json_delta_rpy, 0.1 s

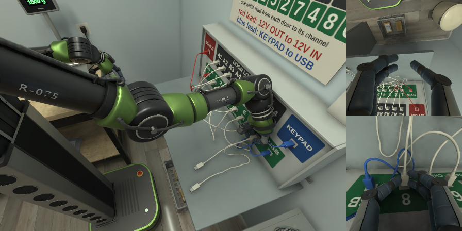R 696 -182 95, 17 9 -98, -12 99 7, 10, tips 0 -13 144, 12 15 146, -12 13 147. L 252 259 165, 37 -8 -93, 21 98 0, 24, tips 0 21 146, 12 -20 146, -12 -20 146. Base. Camera 319 -429 657, 16 63 -76, 95 -30 -5

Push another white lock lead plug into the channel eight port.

{"right": {"position": {"x": 3.8, "y": -0.3, "z": 0.2}, "grip": 0.00}, "left": {"position": {"x": -0.3, "y": -0.1, "z": 0.1}}}
